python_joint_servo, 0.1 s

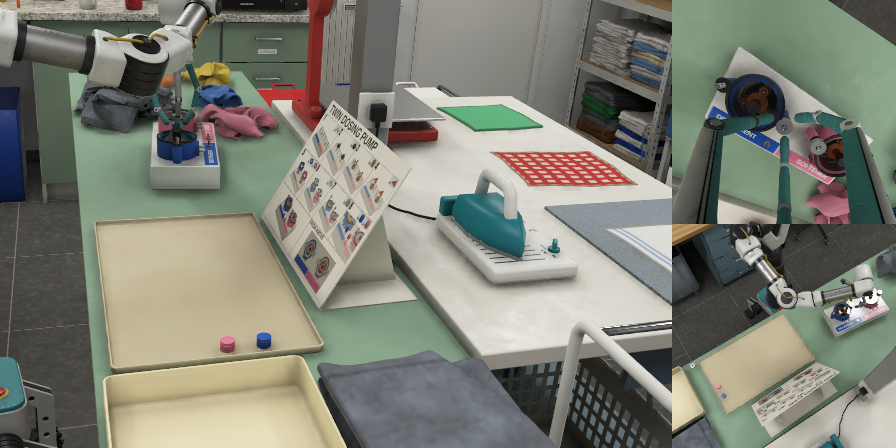R joints 75 8 -67 70 -112 103 158, 562 87 126, 0 1 -100, 20 98 1, 37, tips 0 -24 199, 22 13 199, -21 13 200. Torso joints 414. Base. Camera 24 -1851 752, 42 82 -40, 90 -43 7
arm.servo_j([1.303, 0.136, -1.170, 1.228, -1.961, 1.796, 2.762])
arm.gripper.move(0.037)
arm.move_thumb(0.000, -0.024, 0.199)
arm.move_index(0.022, 0.013, 0.199)
arm.move_middle(-0.021, 0.013, 0.200)
torso.move(0.414)
base.move(0.000, 0.000, 0.000)

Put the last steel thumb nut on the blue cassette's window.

arm.servo_j([1.321, 0.161, -1.158, 1.266, -1.936, 1.825, 2.740])
arm.move_thumb(0.000, -0.024, 0.200)
